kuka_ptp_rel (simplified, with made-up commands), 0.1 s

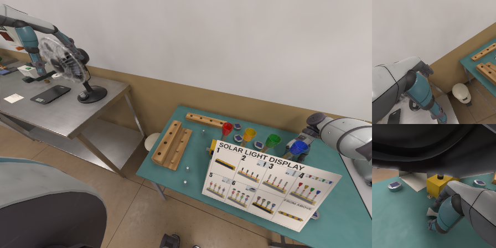R joints 87 38 -98 43 119 -103 -106, 653 -436 21, -42 -22 -88, -47 88 0, 27, tips 21 25 153, 22 90 155, 9 54 93. L joints 10 68 55 115 79 -104 7, 441 628 498, 0 0 -100, -100 -1 0, 119, tips 21 14 152, 30 -130 154, 6 -130 154. Torso joints 520. Base. Camera 158 28 691, 62 23 -75, 35 -94 0

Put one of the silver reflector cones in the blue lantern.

R: PTP_REL {A1 -0.06, A2 0.54, A3 0.08, A4 0.81, A5 -0.06, A6 0.19, A7 0.21}
R: GRIP(31.9)
